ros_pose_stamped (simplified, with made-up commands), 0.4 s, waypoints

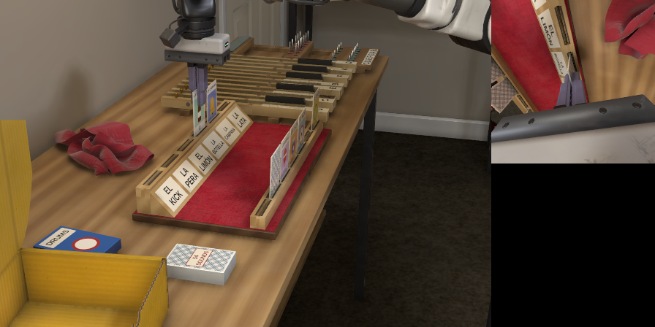R 722 -145 127, 1 0 -100, 98 -19 1, 1. Camera 481 1185 571, 11 -91 -39, -99 -11 -1
pose: {position: {x: 0.7218, y: -0.1451, z: 0.1270}, orientation: {x: 0.770, y: 0.638, z: 0.002, w: 0.004}}
gripper: {position: 0.0007}

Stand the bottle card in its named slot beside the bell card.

pose: {position: {x: 0.7219, y: -0.1452, z: 0.1121}, orientation: {x: 0.768, y: 0.641, z: 0.002, w: 0.004}}
gripper: {position: 0.0000}
